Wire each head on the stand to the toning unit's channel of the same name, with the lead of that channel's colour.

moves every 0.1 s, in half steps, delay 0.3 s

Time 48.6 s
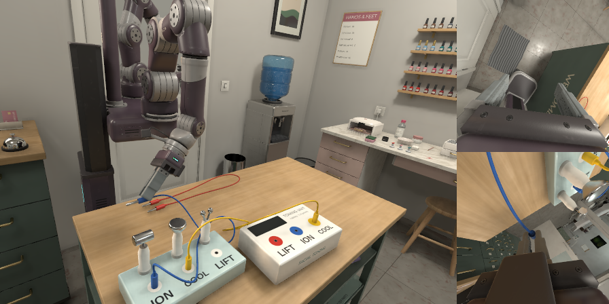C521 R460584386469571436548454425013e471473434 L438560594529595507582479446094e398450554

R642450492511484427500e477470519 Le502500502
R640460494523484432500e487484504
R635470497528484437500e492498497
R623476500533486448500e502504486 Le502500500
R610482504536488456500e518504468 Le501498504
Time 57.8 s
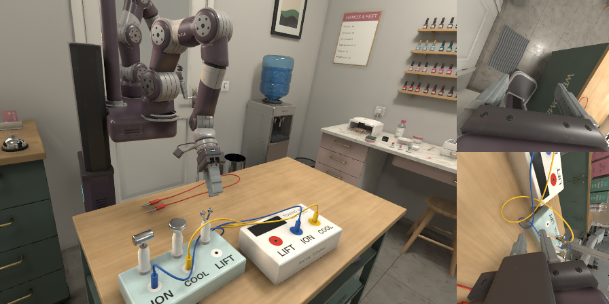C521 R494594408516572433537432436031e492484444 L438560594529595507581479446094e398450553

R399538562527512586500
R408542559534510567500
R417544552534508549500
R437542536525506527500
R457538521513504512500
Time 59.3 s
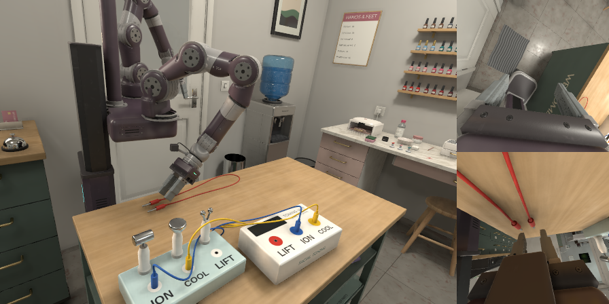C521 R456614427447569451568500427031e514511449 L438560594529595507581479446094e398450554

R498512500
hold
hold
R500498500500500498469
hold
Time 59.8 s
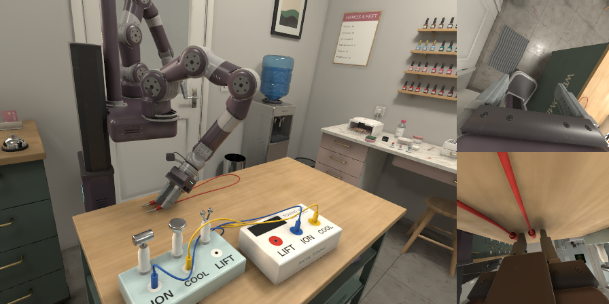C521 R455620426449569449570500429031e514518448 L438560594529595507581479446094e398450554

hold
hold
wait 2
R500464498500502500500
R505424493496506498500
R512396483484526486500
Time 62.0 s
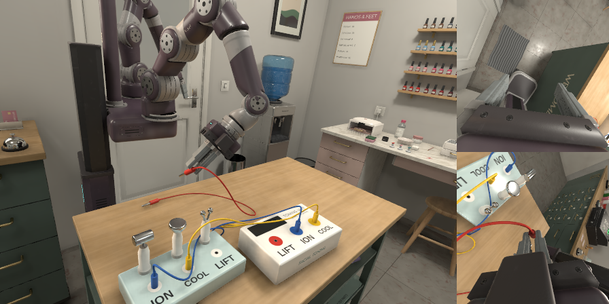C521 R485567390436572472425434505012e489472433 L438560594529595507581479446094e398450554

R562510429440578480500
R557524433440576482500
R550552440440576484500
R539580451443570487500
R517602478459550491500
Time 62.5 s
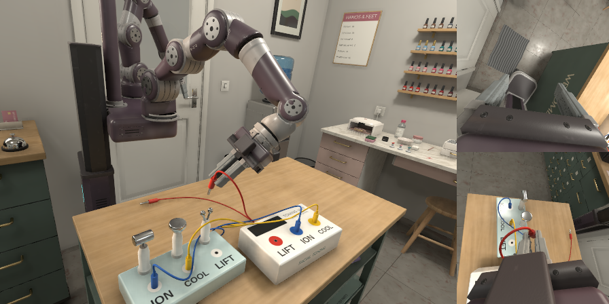C521 R501567372432572483448470580012e497490421 L438560593529595507581479446094e398450554

R498610502476528495500
R486592516490510497500
R481564520496502498500
R488532515
hold
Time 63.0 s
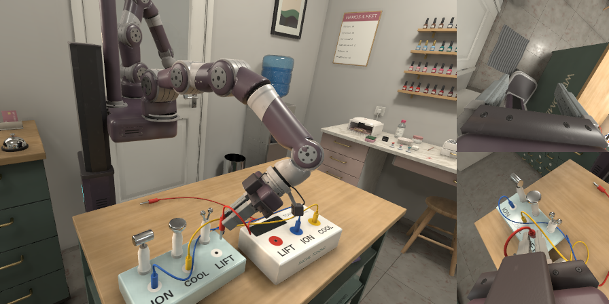C521 R505591366431572488484500599013e503514414 L438560593529595507581479446094e398450554

R498500502
hold
hold
R498508502502500498500
R498520502503500494500
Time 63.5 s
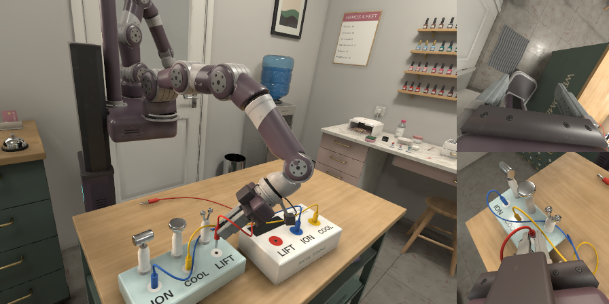C521 R503595368432572488483501599013e503514414 L438560593529595507581479446094e398450554

R498524500
R498522500
R498522502
R500522502
R500524502
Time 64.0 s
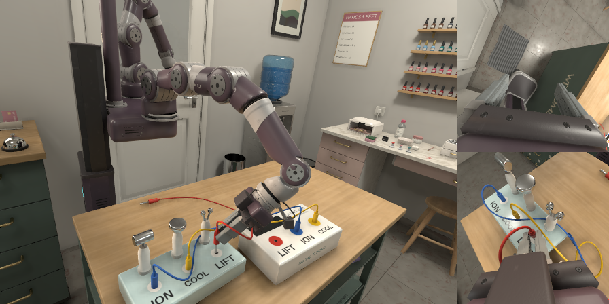C521 R503600368434574489484500599013e502517413 L438560594529595507581479446094e398450554

R498530502
R496532499
R496532499502500498500
R496534499
R496530499
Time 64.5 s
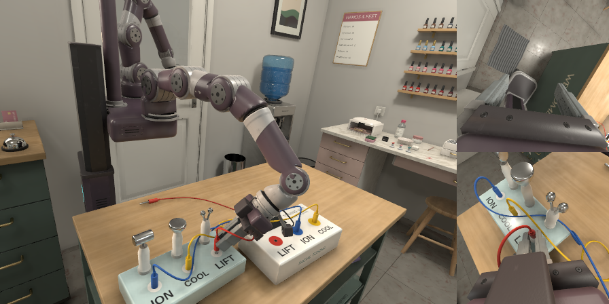C521 R504605368433573488483501599013e503523413 L438560594529595507581479446094e398450554

R496524499
R496522501
R496518501
R496510501
R496500499
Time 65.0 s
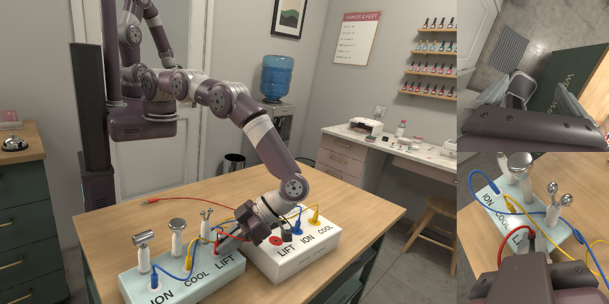C521 R504608368433573488483500599013e503526413 L438560594529595507581479446094e398450554

R496494499
R496492499
hold
hold
R496492501500500500518
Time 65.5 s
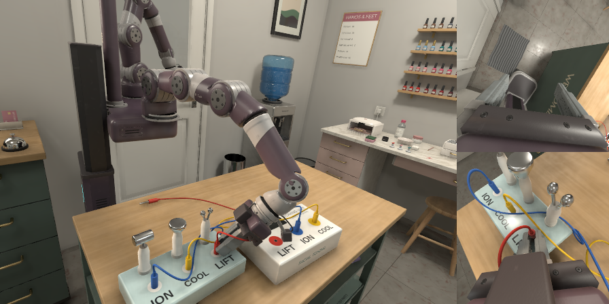C521 R504608368434574489484500599013e503524413 L439560593529595507582479446094e398451553

hold
R496496501
hold
R508488501
R529464506
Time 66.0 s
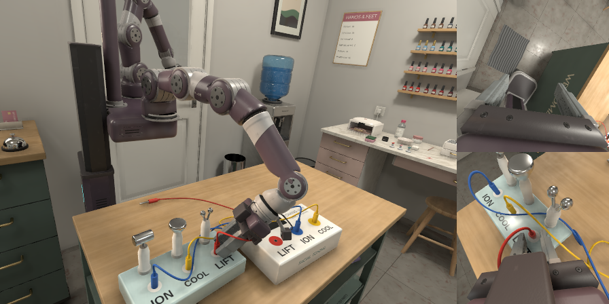C521 R503607368434574489484500599031e503523413 L438560594529595507581479446094e398450554

R551436511
R563412514
R554394521504494501500
R524386533512484502500
R486398549522470505500
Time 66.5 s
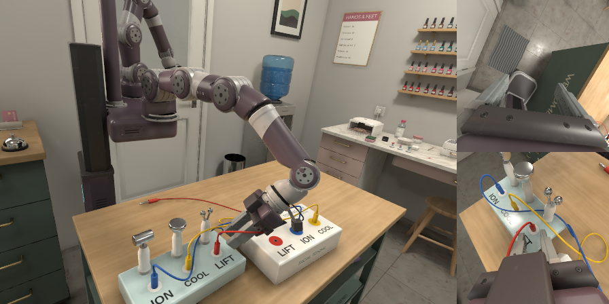C521 R513595369434574489483500599031e506521416 L438560593529595507581479446094e398450554

R451430564539450509500
R434462572553434515500
R430482574558426516500
R432494570558426518500
R434502570558426518500
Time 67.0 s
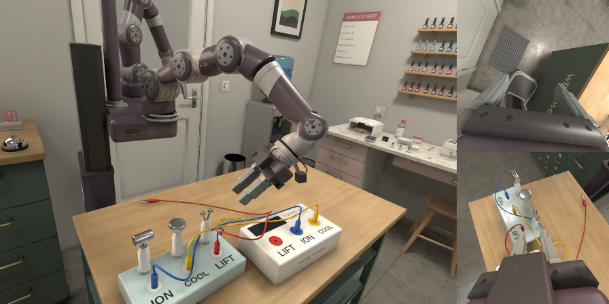C521 R509575382434574485452474584031e503493425 L438560594529595507582479446094e398450554

R434506570558426520500
R432508570558426522500
R433512568558426522500
R433518568559426524500
R433520566559426526500
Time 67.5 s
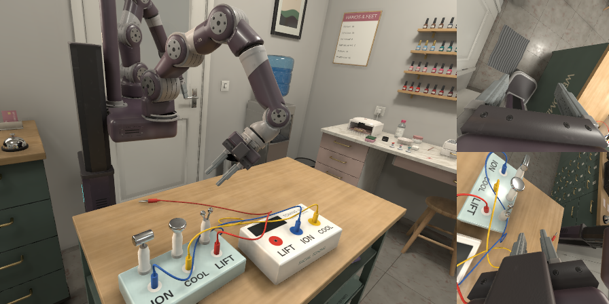C521 R493576400435572477424437515031e497479435 L438560594529595507582479446094e398450554

R433524564557426526500
R434528562557426528500
R435530562557428528500
R436534558555428529500
R436538556555428529500
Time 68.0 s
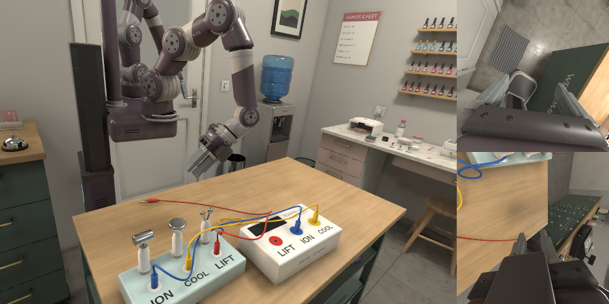C521 R476582416437571470457435437031e496475443 L438560594529595507581479446094e398450554

R439544553554428531500
R442550547552430533500
R442558543548434530500
R443568535541446525500
R451572524530462520500
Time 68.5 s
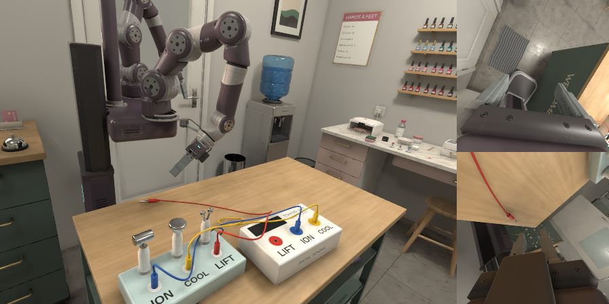C521 R461594431439570463526473407031e505485451 L438560594529595507581479446094e398450554

R464564512517480510500
R479546503508492503500
R490522501
hold
R500500500
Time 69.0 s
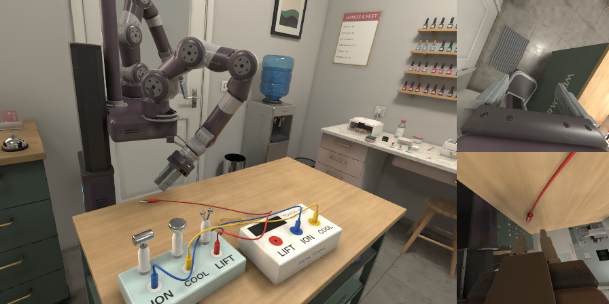C521 R450610436440569460556500417031e512508455 L438560594529595507581479446094e398450554

hold
hold
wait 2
R500498500
R500498498
hold
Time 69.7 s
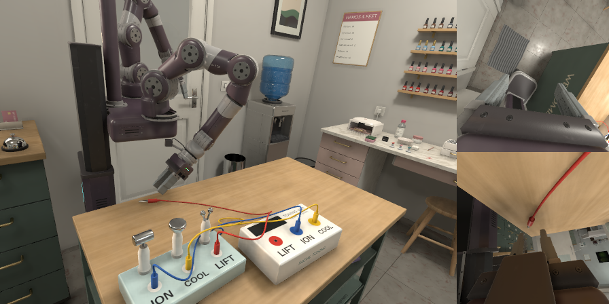C521 R450611436440569460555500417031e512508455 L438560594529595507581479446094e398450554

hold
hold
R490506497500516500500
R485516494500532500500
R483522494500542500500
R486526496500542500500
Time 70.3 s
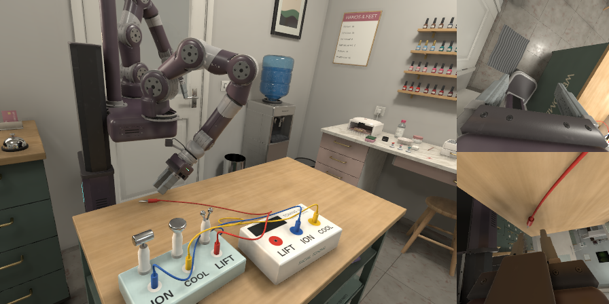C521 R450612436439569462552500415031e512509452 L438560594529595507581479446094e398450554

R490530497500530498500
R494530497
R496520499500502500500
R498508502500500500469
hold
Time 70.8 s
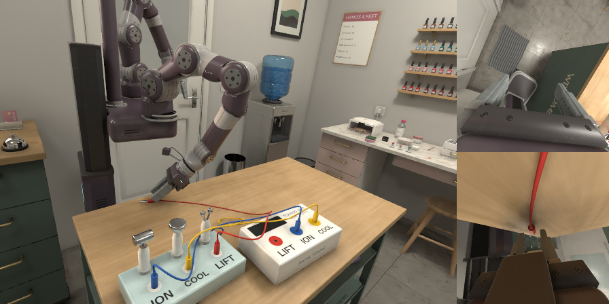C521 R446619434431570482526500403031e509514434 L438560593529595507581479446094e398450554

hold
R500500500
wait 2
R506466497498500500500
R518430488492498497500
R538406469473496488500
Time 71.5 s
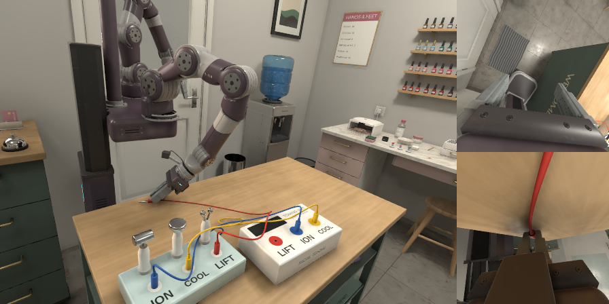C521 R446620434431570482526500403012e509516434 L438560594529595507581479446094e398450554

R561400447454492478500
R586408430439490460500
R605422421433490443500
R618438416439490426500
R626450415454488415500
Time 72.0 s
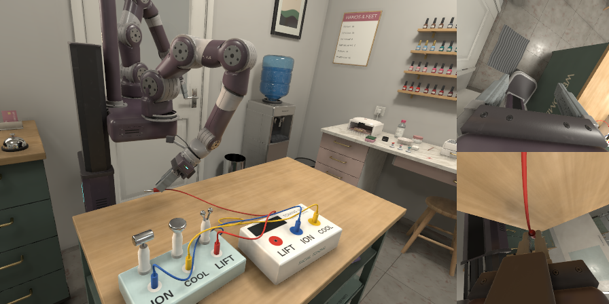C521 R457601426440571463528476407012e504490444 L438560594529595507582479446094e398450554

R632460418474488408500e406458492 Le500498500
R635466421490488402500
R633474426510490405500
R628480434525490413500
R616484442536490426500
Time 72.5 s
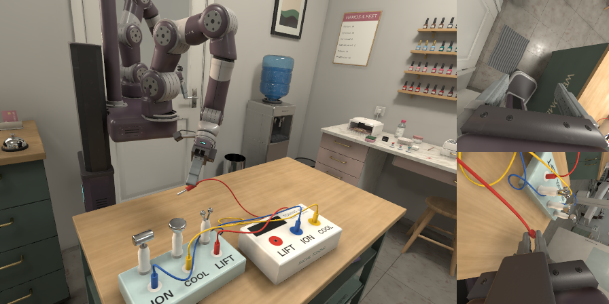C521 R488587404497572431497431428012e484476447 L438560594529595507581479446094e398450554

R601488451542490439500
R588494455549490452500
R582500458550492460500
R583510454544494471500
R583520454537496481500
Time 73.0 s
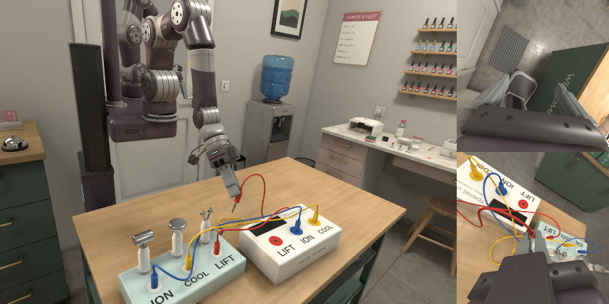C521 R518583388550572452465466413012e472478435 L438560594529595507581479446094e398450554

R565530462523496491500
R544532473511498495500
R522518489
R506504499
hold
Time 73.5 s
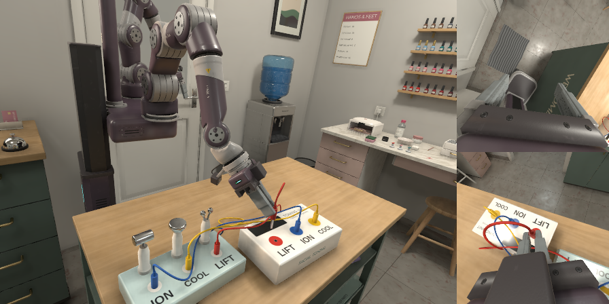C521 R537588377565573478467501406012e480487418 L438560593529595507581479446094e398450554

hold
R498510500500500502500
R498520500501500504500
R498524502
R498520502
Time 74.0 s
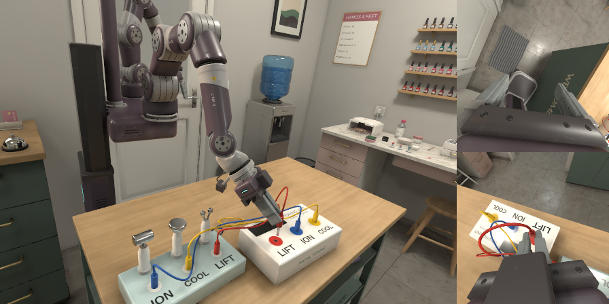C521 R539590376566572478466501406012e481489417 L438560594529595507581479446094e398450554

R498520504
R498522504
R498524502
R498526502
R498530502
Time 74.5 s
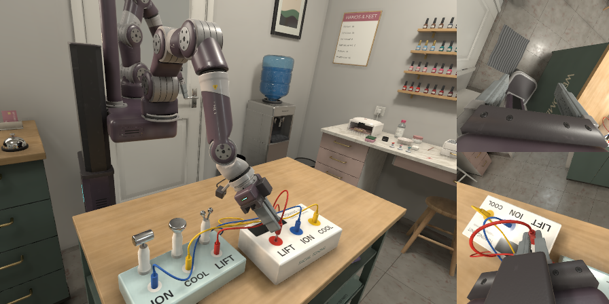C521 R539596376564573478466502406013e483494416 L438560594529595507581479446094e398450554

R498530502
R498532502
R500532502
R500528502
R500524502
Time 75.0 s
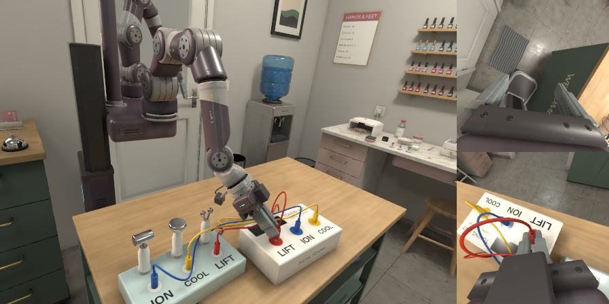C521 R539600376566572477467501406013e483498414 L438560594529595507581479446094e398450554

R498516502
R498508502
R498500502
R498494500
R500492500
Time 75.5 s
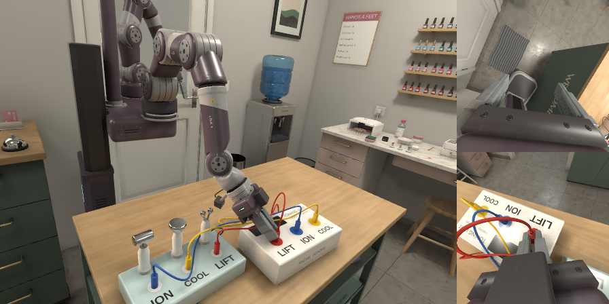C521 R539602376566572478467501406013e483498414 L438560594529595507581479446094e398450554

hold
hold
R500492500498500498518
hold
hold
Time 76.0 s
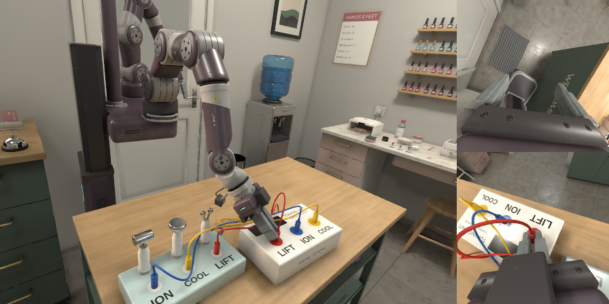C521 R539602376564574478467501406013e484497414 L438560593529595507581479446094e398450554

hold
R487488506
R470466512
R452442516
R441422521
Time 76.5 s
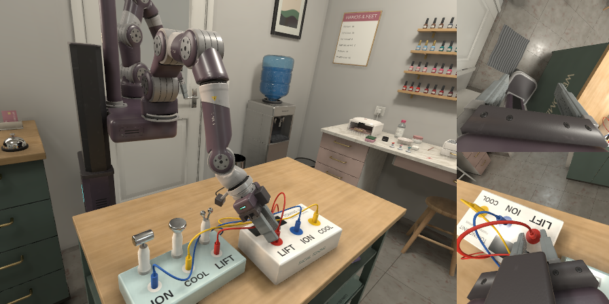C521 R539601376565573478467501406031e483496415 L438560593529595507581479446094e398450554

R439412522502500500513
R443406523
R447408519500500500528
R447414519
R451432518
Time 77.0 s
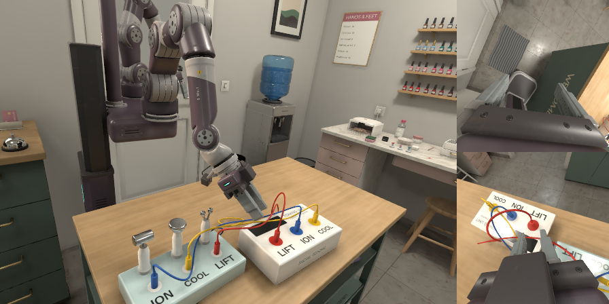C521 R525583381565573478466501406044e471478422 L438560594529595507582479446094e398450554

R459452517
R474474511
R489488505
hold
hold
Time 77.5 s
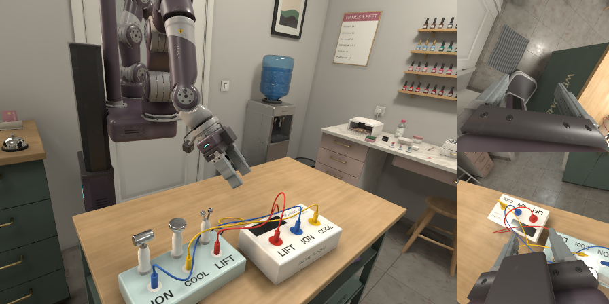C521 R513566385565573477466501406063e461465431 L438560594529595507581479446094e398450554

hold
hold
hold
R499498504
hold
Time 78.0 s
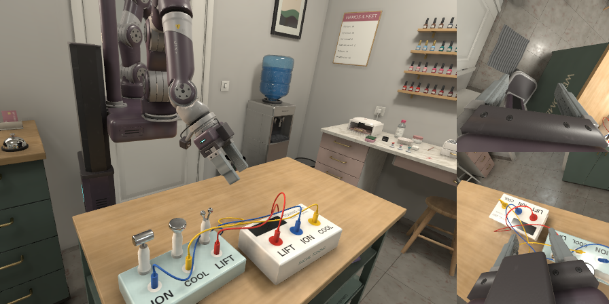C521 R513565385564573478466501406063e461464431 L438560594529595507581479446094e398450554

hold
hold
hold
hold
hold
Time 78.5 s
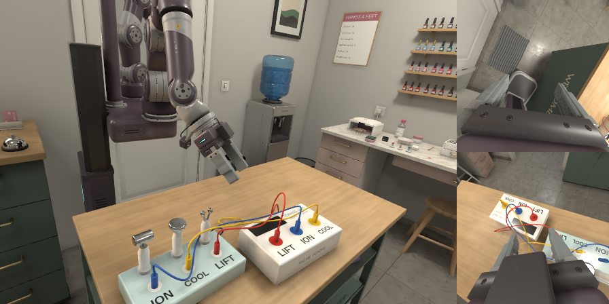C521 R513565385564573478466501406063e461464431 L438560594529595507581479446094e398450554

hold
hold
hold
hold
hold
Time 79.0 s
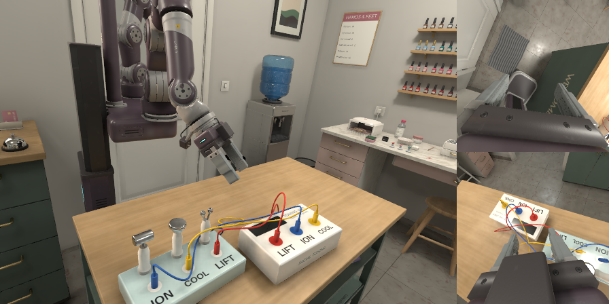C521 R513565385564573478466501406063e461464431 L438560594529595507581479446094e398450554

done
